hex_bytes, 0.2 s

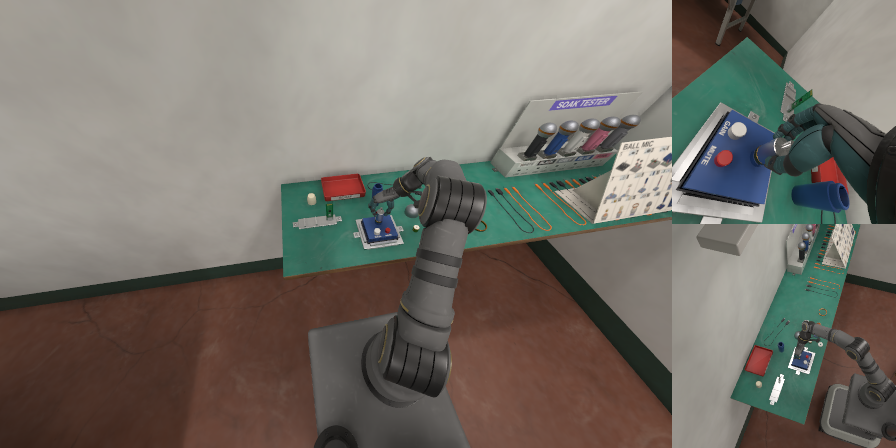R 158 600 537, 0 100 0, -99 0 14, 23, tips 12 18 105, 21 54 106, 6 55 105. Base. Camera 1470, 0 78 63, 100 0 0

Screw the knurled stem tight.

7F68087FF805802CCEE8280181B7F97F87EF7FA8007F37FE800800800
